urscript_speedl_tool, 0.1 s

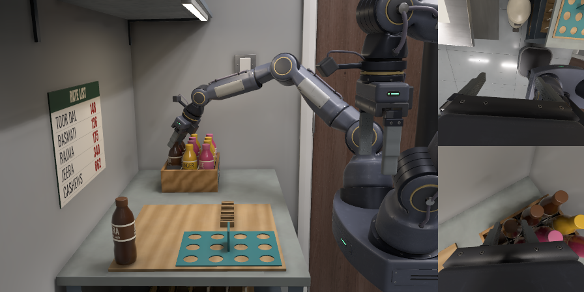R -173 345 1555, -50 82 27, 47 0 88, 45. L 250 174 656, 0 100 0, 5 0 100, 110. Base. Camera 510, 0 23 97, 100 2 0

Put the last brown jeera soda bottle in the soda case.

speedl(in_tool([0.032, 0.001, -0.048, 0.00, 0.00, 0.00]), a=5) # right
rq_move(150) # right
speedl(in_tool([0.000, 0.000, 0.000, 0.00, 0.00, 0.00]), a=5) # left
rq_move(0) # left
set_base([0.000, 0.000, 0.00])
